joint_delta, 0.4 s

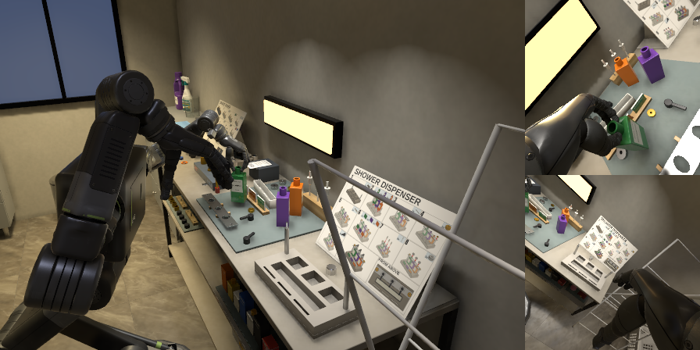R joints 132 74 -57 106 -67 111 -161, 321 -342 432, 0 0 -100, 89 45 0, 96, tips 15 -12 123, 21 106 124, 4 106 125, -13 107 122, -28 104 102. L joints 0 71 37 123 74 -89 20, 397 432 173, 0 0 -100, -100 2 0, 17, tips 16 -32 124, 24 -64 125, 6 -65 125, -9 -40 59, -21 -39 54. Torso joints 190. Base. Camera 415 -1051 736, 5 93 -37, 100 -6 -2

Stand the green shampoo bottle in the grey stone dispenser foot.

Rt500500500 L505507501498508497503486t500486496i499507498m500509497r499498497l500498498
